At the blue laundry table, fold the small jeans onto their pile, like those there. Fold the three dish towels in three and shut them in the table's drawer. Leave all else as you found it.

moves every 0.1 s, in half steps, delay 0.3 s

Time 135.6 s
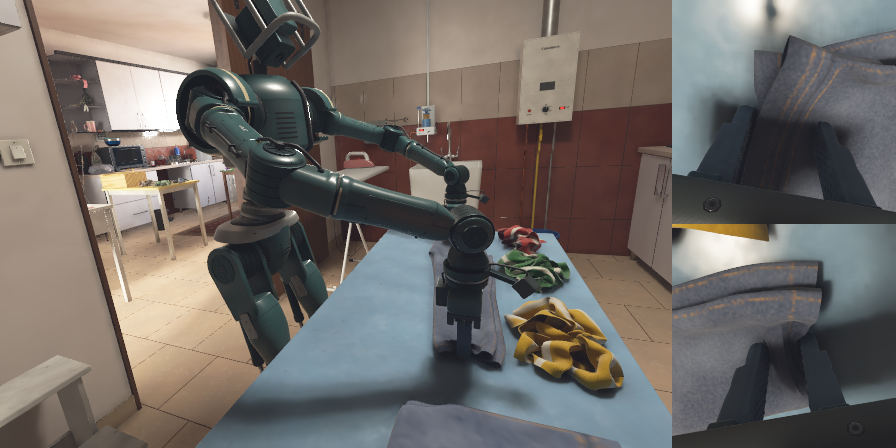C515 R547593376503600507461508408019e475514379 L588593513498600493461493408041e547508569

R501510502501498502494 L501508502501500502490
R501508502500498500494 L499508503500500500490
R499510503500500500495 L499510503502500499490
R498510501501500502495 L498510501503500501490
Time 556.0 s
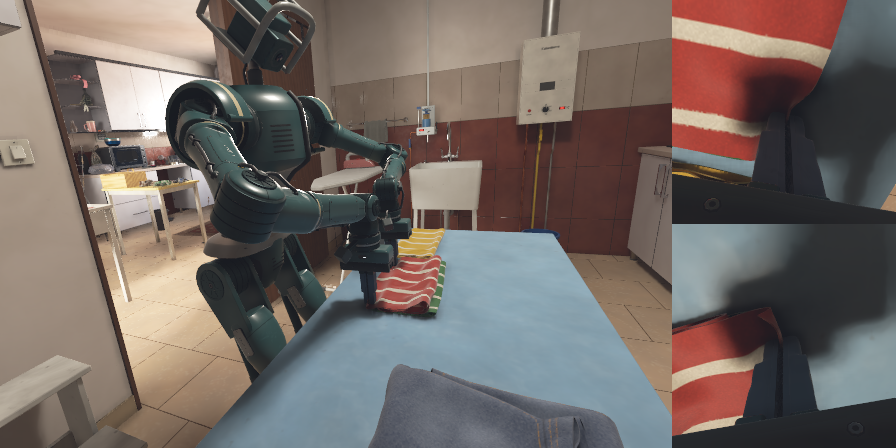C515 R512593422503600498408504539002e467522364 L532593476505600498408505539002e545524548

R502504499
hold
hold
hold
R501498497 L500498500
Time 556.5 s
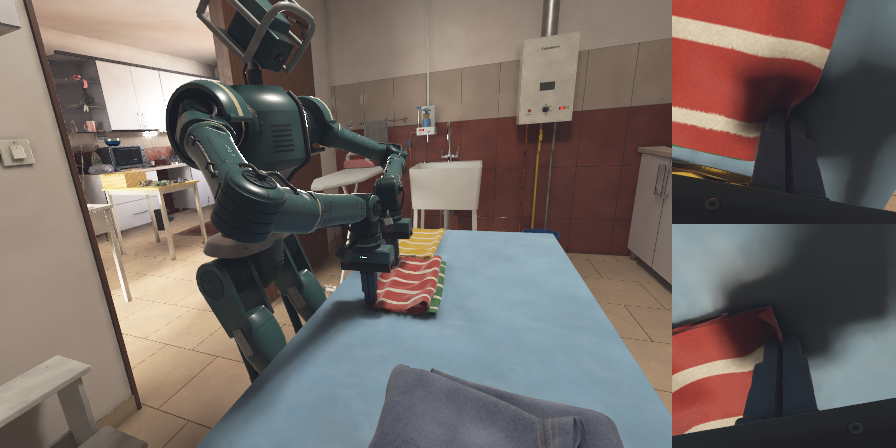C515 R512593422503600498408504539002e468522364 L533593476505600498408506539002e546523548

R501492497499500498500 L500494500499500498500
R503484497500500496500 L503486501
R504478498500500494500 L504478500498500496500
R506472498498500494500 L506472498498500496500
R507470497496500495500 L507470495498500496500
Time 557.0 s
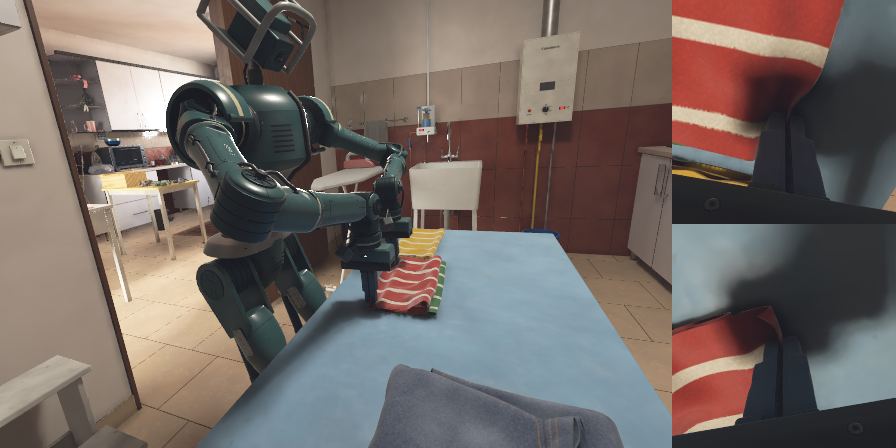C515 R513592422505600498408505539002e467521363 L533592476506600497408507539002e546523549

R509468496498500494500 L509468496498500494500
R511470495498500494500 L509470496
R511472495498500496500 L511472495498500496500
R511476495498500496500 L511476495498500496500
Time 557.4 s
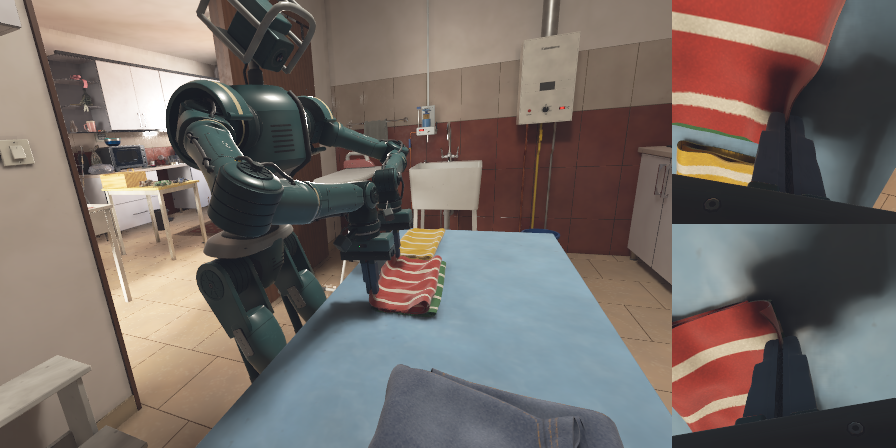C515 R514585421509599496408510539002e467519362 L534585475509599496409510539002e547520549

R509482496 L509482496498500496500
R506488498499500498500 L506488498
L504494498
hold
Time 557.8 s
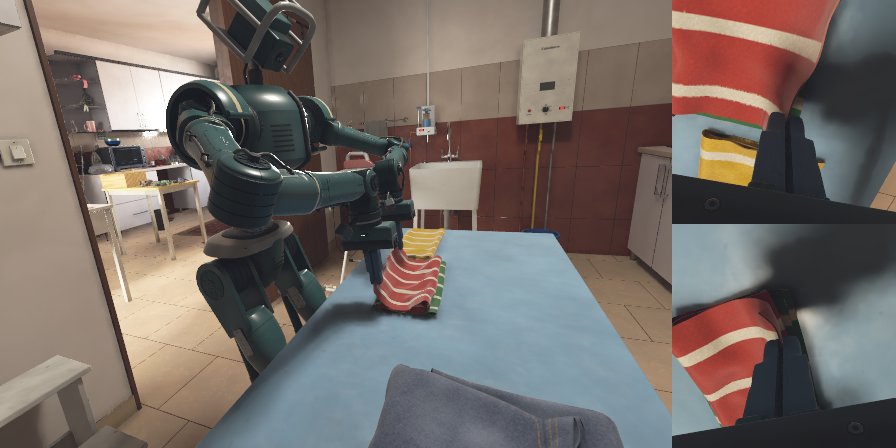C515 R516580420512599495409513539002e468516361 L537580474512599495409513539002e548518549

hold
hold
R504496498 L504496498
R507490497 L507490497
R513482495 L513484495
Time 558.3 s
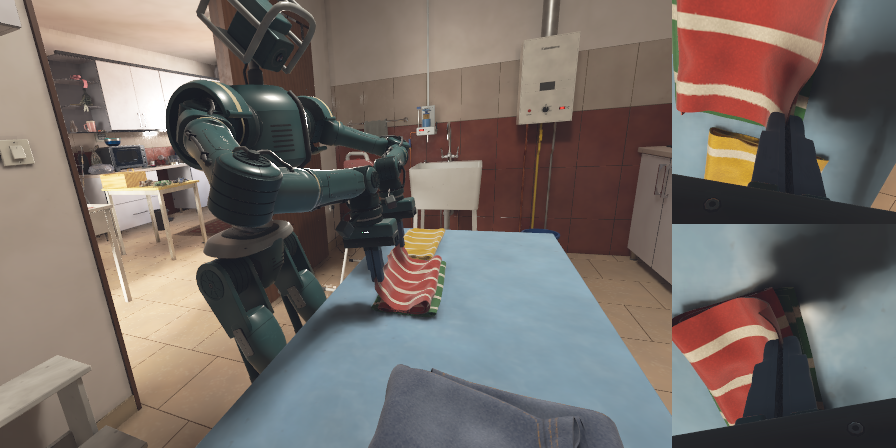C515 R517579420512599495409513539002e468516361 L537579474512599495409514539002e548517549

R518478492 L516478491
R523474493 L521474489
R527472491499500498500 L526472489
R528472489 L528472489
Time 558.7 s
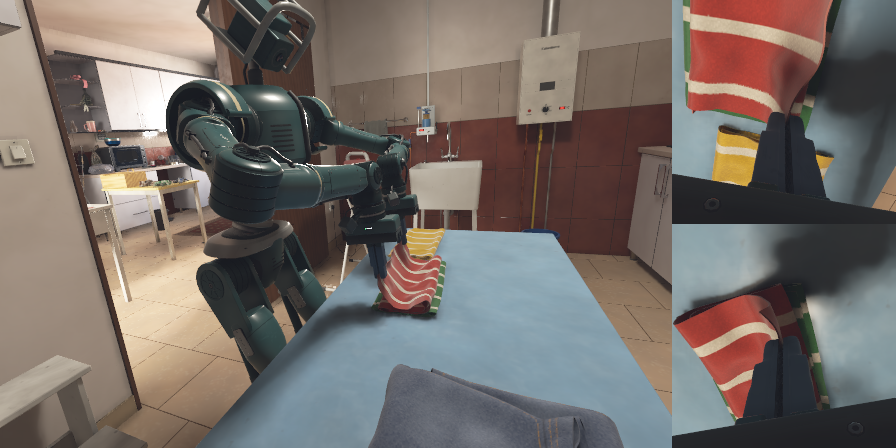C515 R519576419512599495409513539002e469514361 L539576473512599495409513539002e549516549

R528472489 L528472489499500498500
R528474489 L530474488
R530476488 L529474486
R531476487 L531474487
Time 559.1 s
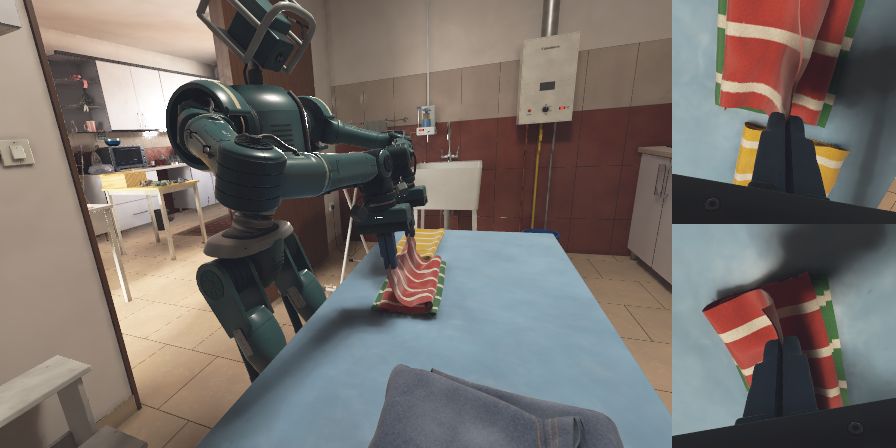C515 R525569417513599495409514539002e471511361 L545570471513599494409514539002e550513547

R531476487 L531476487
R533478486 L533478486
R535480486 L533480486
R535484486 L533482486e506482489
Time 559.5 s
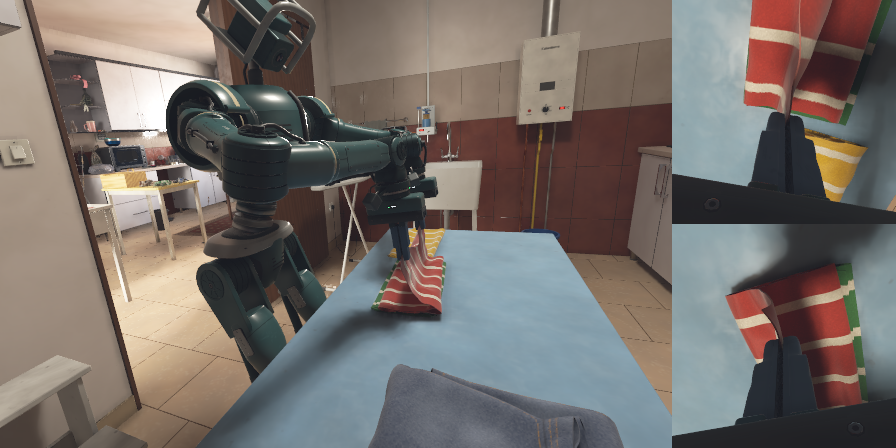C515 R532564414513599495409514539002e473508362 L552564468513599494409514539002e551510545

R535486486 L535484486
R537486485 L539486484
R541488483 L541488483
R539490484 L537490485
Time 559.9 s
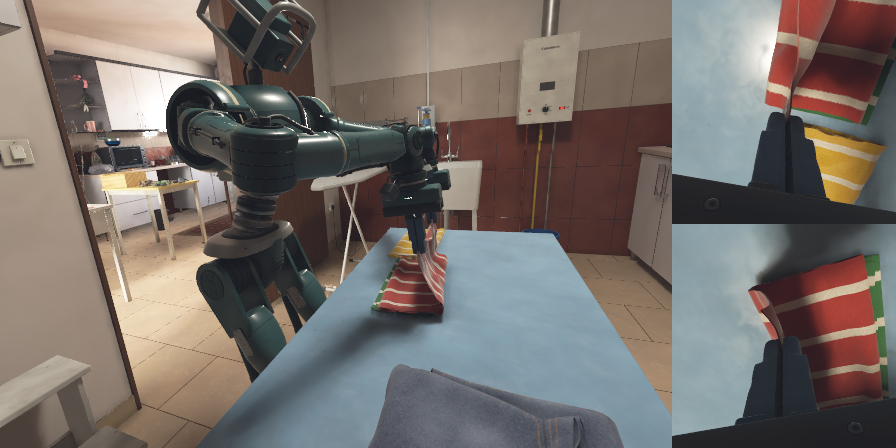C515 R539560410513599495409514539002e476506363 L559560465513599494409514539002e552506542

R533494486499500498500 L533494486
R524506490 L524506490
R515516494 L517516493
R509520496 L509520496
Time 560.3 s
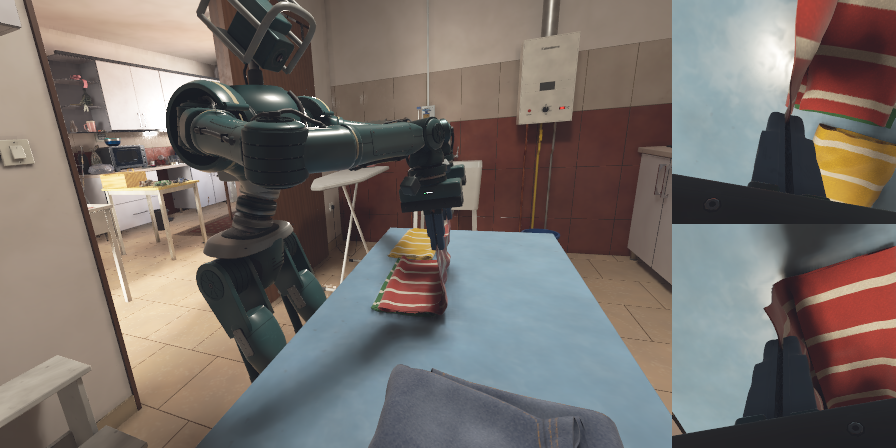C515 R547558407513599495409514539002e480505366 L568558461513599494409514539002e553505538

R506518498 L506518498
hold
L500504500
hold
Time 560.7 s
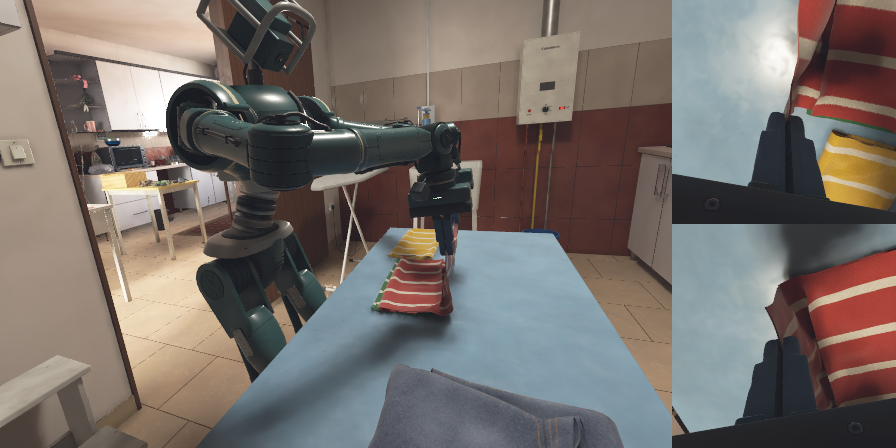C515 R550562406513599495409514539002e480506367 L570562460513599494409514539002e553507537

hold
hold
hold
R494500502 L494498502
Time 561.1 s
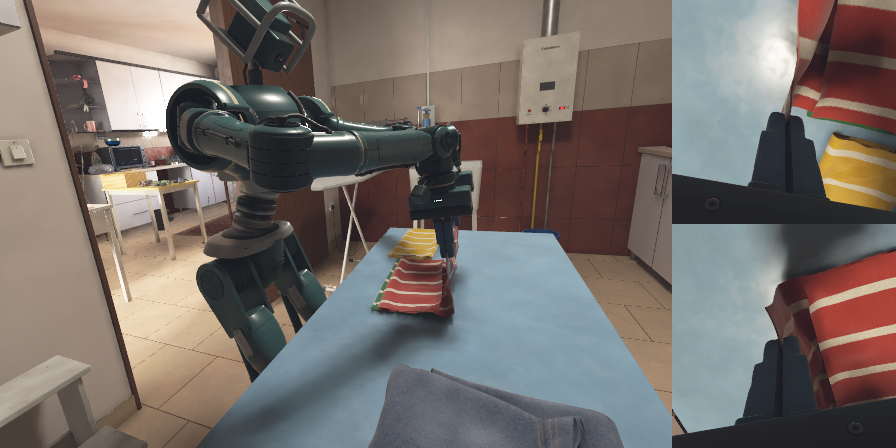C515 R550562406513599495409514539002e480507367 L570562460513599494409514539002e553507537

R487500505 L487500505499500498500
R480502508499500498500 L478500509
R474502511 L472500511499500498500
R469502513497500497500 L467500514498500496500
R465502514497500497500 L463502515498500496500
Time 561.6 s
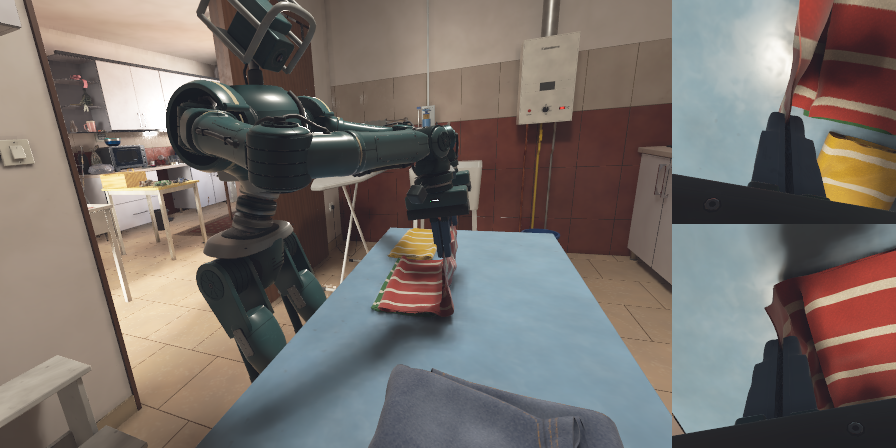C515 R547562407514599494409515539002e479507366 L567562461514599494409515539002e552507538

R465506514498500494500 L463506515498500494500
R465510514496500491500 L465510514497500493500
R465514514495500489500 L465516514496500491500
R467518514495500489500 L467520514495500489500
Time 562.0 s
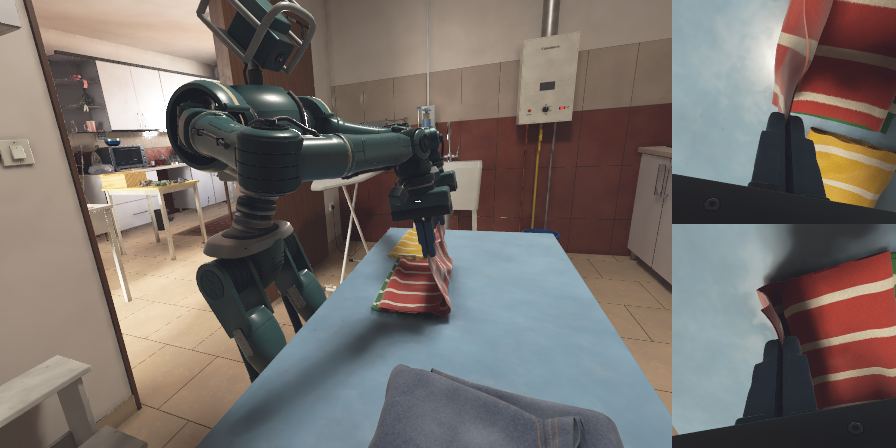C515 R540563410517598493409518538002e476508363 L560563464517598492410519539002e552508543

R469520513495500489500 L469522513495500487500
R470522512495500489500 L470522512495500487500
R470526512495500487500e487510495 L470526512495500487500e494510511
R472526511495500487500 L472528511495500487500
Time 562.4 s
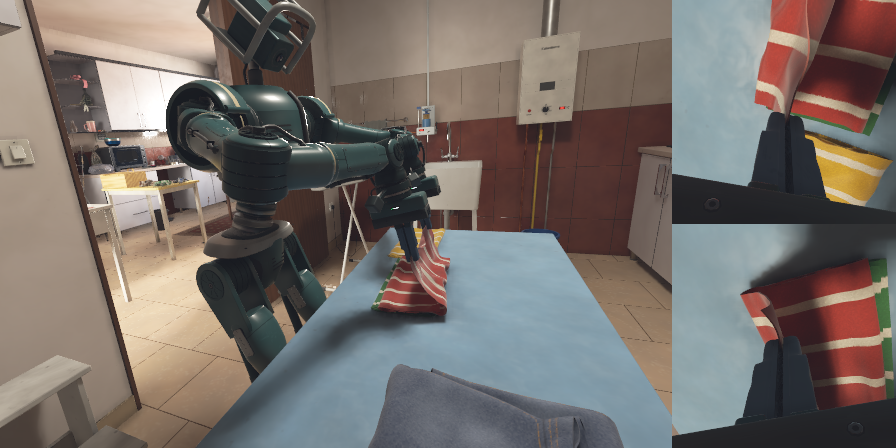C515 R533567413525596489411528537002e472510361 L553566468525596489412528538002e550511547

R473528509495500487500 L475528513495500487500
R476530510495500487500 L477530512495500487500
R478532509494500485500 L478532509494500485500
R478532509494500485500 L480534508496500484500
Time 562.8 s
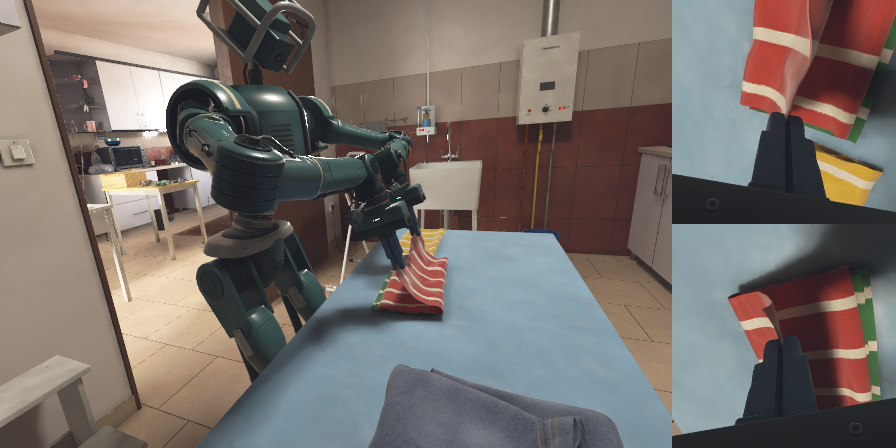C515 R527572416534593485415537536002e469513361 L546572470535593485415538536002e549515549

R480534508494500485500 L482534508496502484500
R483534507494500485500 L483534507494502485500
R487532505495500487500 L485532506493500488500
R491528504495500489500 L489530505495500489500
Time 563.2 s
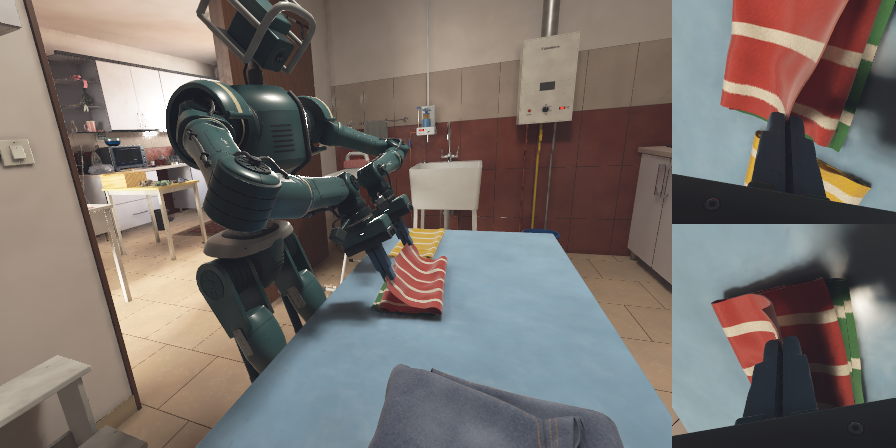C515 R522580418544588481419548534002e466519361 L542579472545588481420548535002e546520550

R494522502496500491500 L494524502496500491500
R496516502498500494500e503504503 L496516502498500494500
R498508501e507496501
L500502500
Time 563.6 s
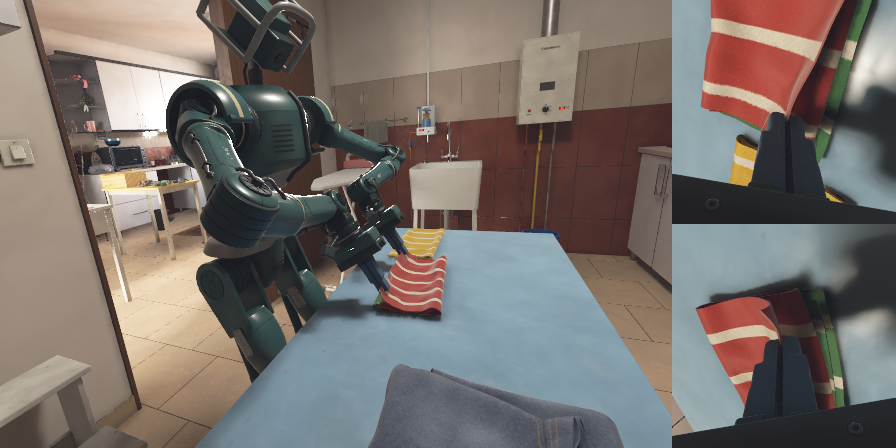C515 R520586419552583478424556532002e464524363 L540586473552583478424556532002e544526551

hold
hold
R500502500500500500514 L500502500500500500513
R500504500 L500504500
hold
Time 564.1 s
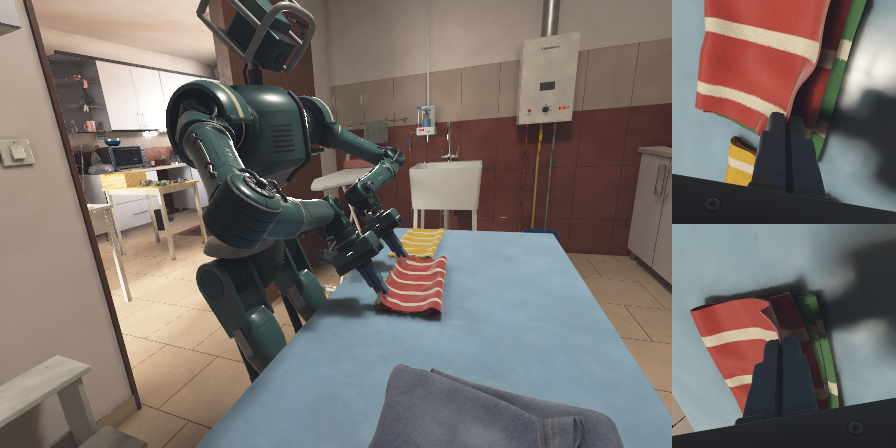C515 R520587419552582477424557532002e465524363 L539587473552582478424557532002e543527551

Re504494500
R498500501 L498500501
R494500502e506494500 L494500502
R491500504e509492501 L491500504
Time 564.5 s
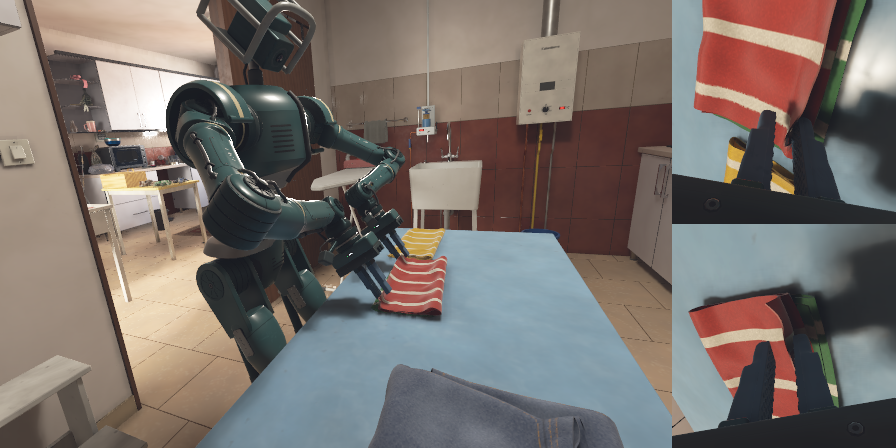C515 R520587419552582477424557532016e466524363 L539587473552582478424557532015e543527551

R489498505e512488502 L487498505
R485498506e514486503 L485498506
R482498508e517484504 L482498508
R480496508e517484504 L480498508
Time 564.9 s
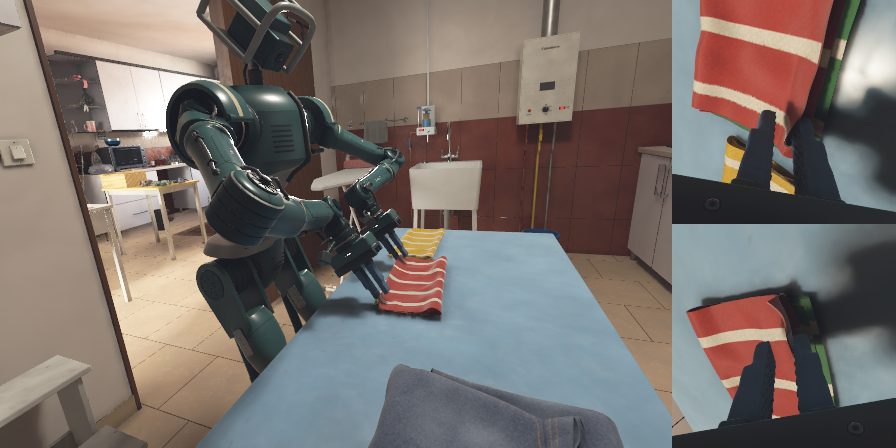C515 R518587419552582477424557532016e467522363 L538587474553582478424557532015e543527551

R480494508e517486504 L480496508
R482494508e514488503 L482494508
R485492506e508494503 L483492507
R488496503e503498503
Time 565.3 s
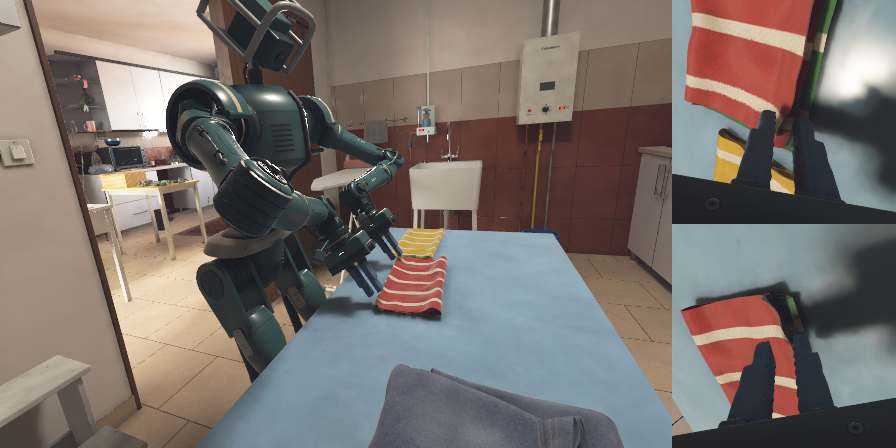C515 R514586421553582477425557532016e471518364 L534586475552582478424557532015e542528551

L496498502
L500500500
hold
E500502
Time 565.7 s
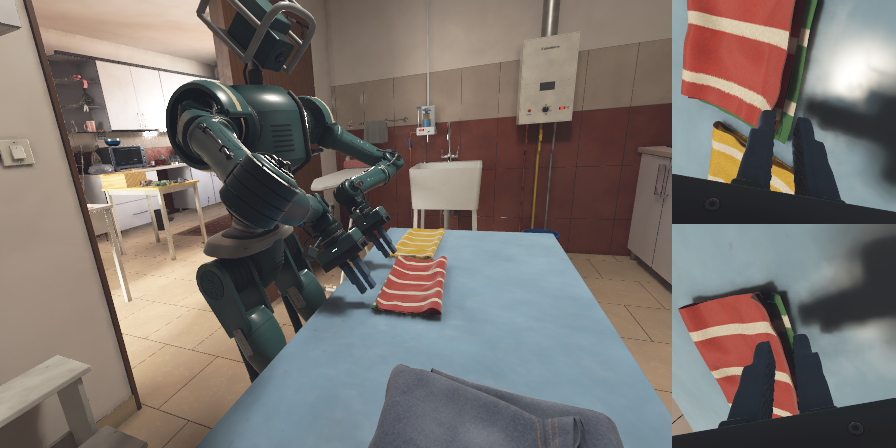C515 R511585422552582478424557532016e472518364 L531585477553582478424557532015e542529551

E500518
E500542
E500563
E500565
E500546
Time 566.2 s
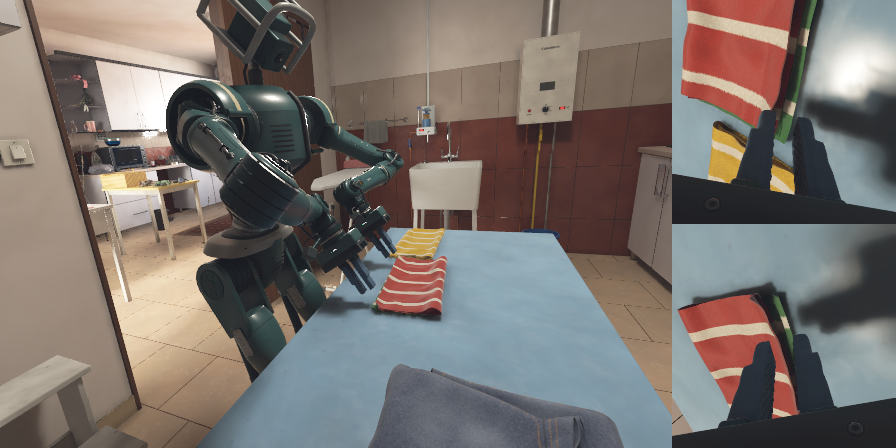C515 R511585422552582478424557532016e472517364 L531585477552582478424557532015e542529551

hold
hold
hold
hold
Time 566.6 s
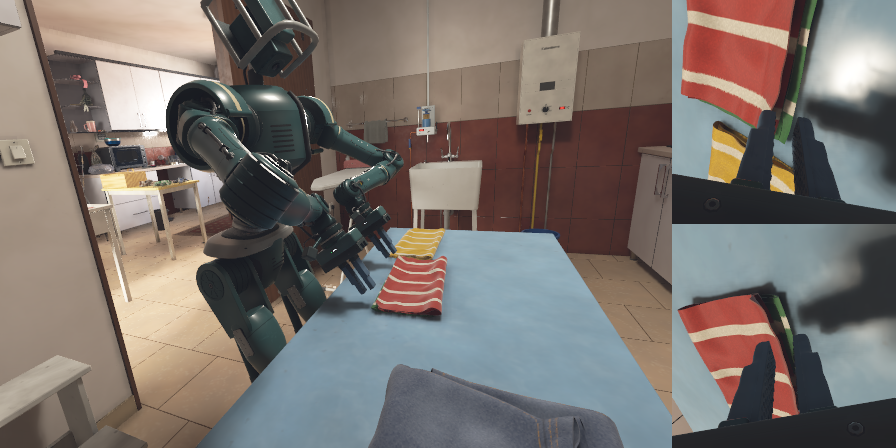C515 R511585422552582478424557532016e472517364 L531585477552582478424557532015e542529551

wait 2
B499500500
B492501500
B478502500
B463503500
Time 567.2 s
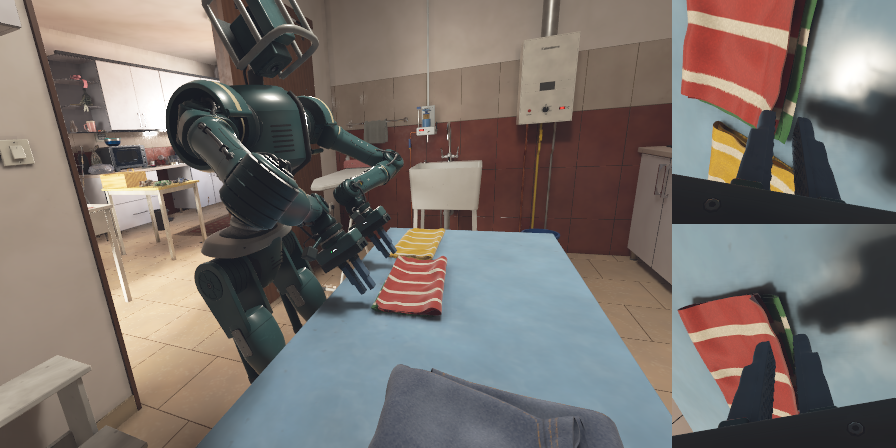C515 R511586422552582478424557532016e472517364 L531585477552582478424557532015e542529551

L494498502499500498500 B451504500
R498498501 B445505500
B445505501
B449504501
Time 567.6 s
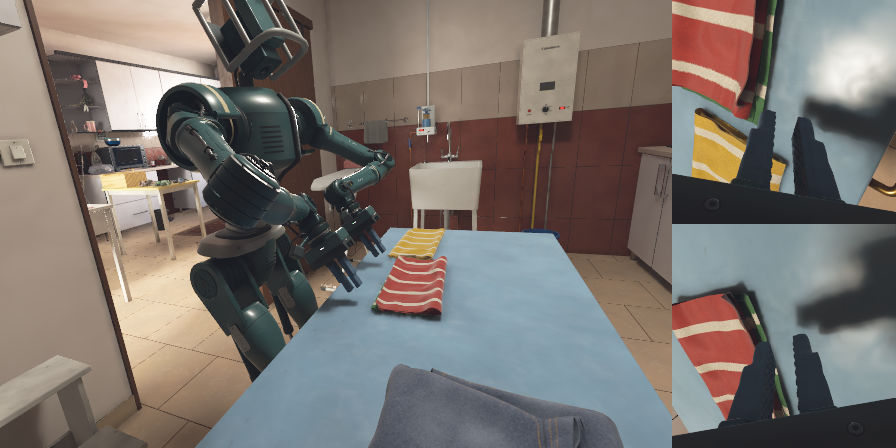C515 R499586429552582478424557532016e459517371 L519585483553582478424557532015e529529558

L502500499 B459503500
B473502500
B488501500
hold
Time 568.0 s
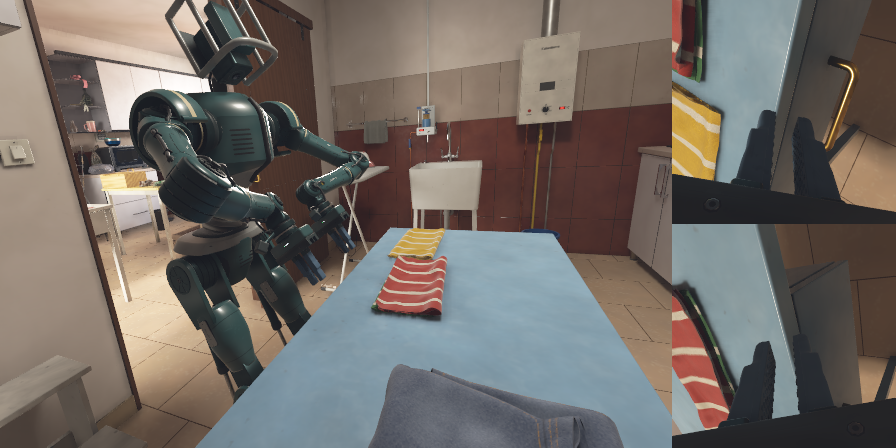C515 R479585440553582477425557532016e440517381 L498585494553582478425558532015e510529568

hold
B499500500
B497501500
B495501500
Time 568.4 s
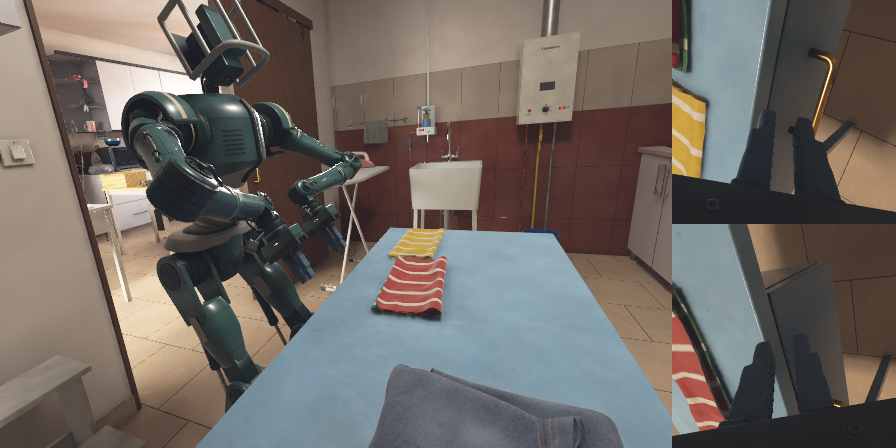C515 R476586441552582478424557532016e437517383 L496585495553582478425557532015e507529570

B494500500
B494500500
B493501500
B493501500
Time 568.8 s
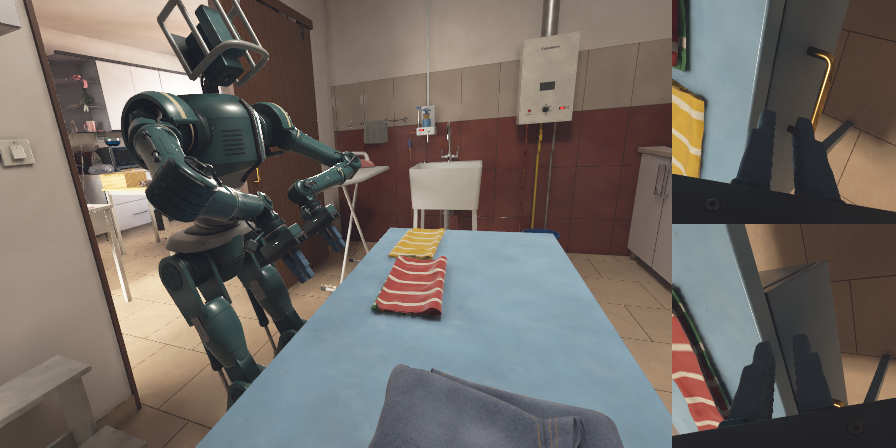C515 R475585442552582478424557532016e436517383 L495585496553582478424557532015e505529571

B492501500
B492501500
B491501500
B490500500
